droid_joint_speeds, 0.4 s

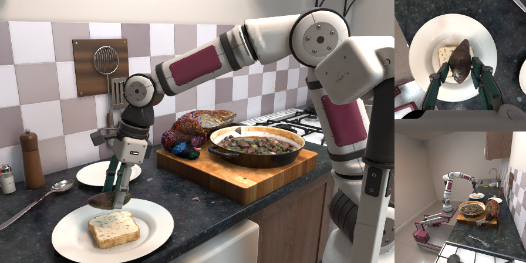R joints -51 16 -15 100 12 49 139, 741 358 1011, 17 24 -95, 94 -33 9, 48. Torso joints 292. Camera 105 703 1370, 70 -65 -29, -68 -73 0

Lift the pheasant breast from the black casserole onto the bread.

[0.01, 0.04, 0.02, 0.05, 0.03, -0.08, -0.03, 0.64, 0.000]
